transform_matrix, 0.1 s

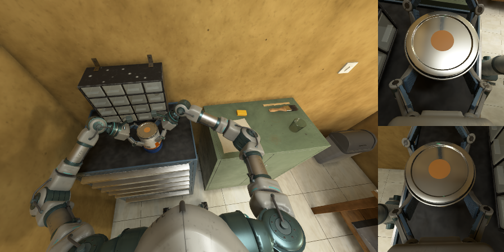R 508 111 345, -7 70 -71, 99 10 0, 90. L 500 182 340, 9 -69 -72, -99 -12 -1, 89. Base. Head -8 54. Camera 69 -7 992, 58 -8 -81, -14 -99 0
right matrix: -0.075 0.995 -0.072 0.508 0.703 0.104 0.703 0.111 0.707 0.002 -0.707 0.345; gripper: 0.090
left matrix: 0.078 -0.993 0.086 0.500 -0.714 -0.116 -0.690 0.182 0.695 -0.007 -0.719 0.340; gripper: 0.089
base: 0.000 0.000 0.000
head: -0.137 0.942

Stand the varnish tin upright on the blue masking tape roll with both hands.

right matrix: -0.087 0.993 -0.083 0.506 0.700 0.120 0.704 0.118 0.709 0.003 -0.705 0.338; gripper: 0.080
left matrix: 0.072 -0.994 0.080 0.501 -0.708 -0.107 -0.698 0.177 0.703 -0.006 -0.712 0.334; gripper: 0.080
head: -0.135 0.942
